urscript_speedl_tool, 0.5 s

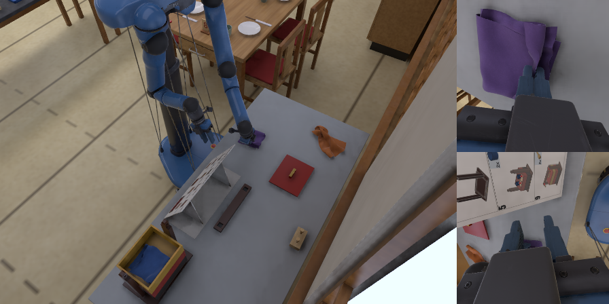R -101 1328 1013, 34 91 -22, -84 40 36, 32. L 118 1507 1143, 16 93 33, -42 36 -83, 5. Base. Camera 1531, 0 82 58, 100 0 0

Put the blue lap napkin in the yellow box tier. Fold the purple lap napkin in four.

speedl(in_tool([0.000, 0.000, 0.000, 0.00, 0.00, 0.00]), a=5) # right
rq_move(167) # right
speedl(in_tool([-0.001, 0.004, -0.001, -0.07, 0.01, 0.00]), a=5) # left
rq_move(215) # left
set_base([0.000, 0.000, 0.000])
